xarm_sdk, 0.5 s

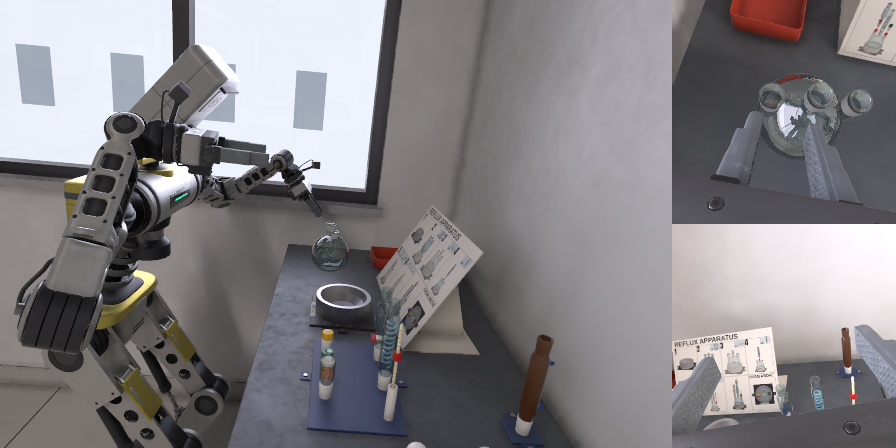R 354 -260 466, 97 24 -7, 24 -97 1, 110. L 413 424 188, 62 5 -78, 8 -100 0, 35. Base. Camera 512 -999 579, -2 96 -29, 99 5 9
right.set_servo_cartesian([353.8, -259.8, 466.1, 168.5, -85.8, 25.5])
right.set_gripper_position(850)
left.set_servo_cartesian([412.8, 423.7, 188.1, -179.9, -38.8, 4.3])
left.set_gripper_position(268)
base.move(0.0, 0.0, 0.0)

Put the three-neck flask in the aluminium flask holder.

right.set_servo_cartesian([353.7, -259.9, 466.2, 168.4, -85.8, 25.6])
left.set_servo_cartesian([432.4, 397.1, 187.5, -180.0, -38.8, 3.4])
left.set_gripper_position(264)
